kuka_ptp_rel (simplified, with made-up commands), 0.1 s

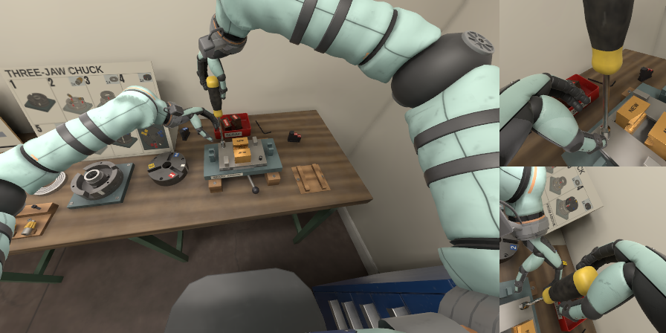R joints 107 39 -65 85 107 -85 59, 553 38 278, 0 0 -100, 78 62 0, 47, tips 13 9 104, 20 69 106, 6 69 105. L joints 68 55 -50 99 95 -55 65, 561 63 139, -18 -59 -79, -96 29 0, 45, tips 12 -10 105, 20 -69 105, 5 -68 105. Torso joints 218. Base. Camera 156 -7 492, 59 -7 -80, -9 -100 2

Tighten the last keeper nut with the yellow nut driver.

R: GRIP(46.8)
L: GRIP(45.6)
